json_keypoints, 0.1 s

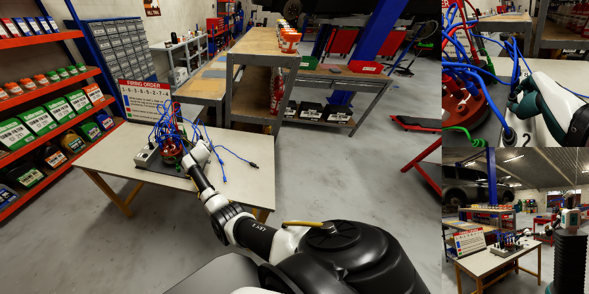R 691 -225 118, 53 31 -79, 58 -82 6, 6, tips 18 33 123, 15 63 125, 7 45 63, -11 43 56, -22 42 51. Base. Head -30 42. Camera 65 -44 725, 64 -37 -67, -50 -87 0
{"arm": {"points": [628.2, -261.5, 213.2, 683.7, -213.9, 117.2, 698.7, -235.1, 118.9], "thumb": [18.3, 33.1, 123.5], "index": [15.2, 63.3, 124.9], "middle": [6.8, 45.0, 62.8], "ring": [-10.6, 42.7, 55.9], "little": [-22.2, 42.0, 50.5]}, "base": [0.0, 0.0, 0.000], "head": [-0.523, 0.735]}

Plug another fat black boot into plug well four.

{"arm": {"points": [629.9, -261.2, 203.1, 682.3, -216.8, 104.1, 694.5, -232.6, 105.6], "thumb": [18.1, 71.0, 103.5], "index": [24.2, 21.3, 98.9], "middle": [6.7, 45.0, 62.8], "ring": [-10.8, 42.9, 55.8], "little": [-21.8, 42.0, 50.4]}, "base": [0.0, -0.1, -0.001]}
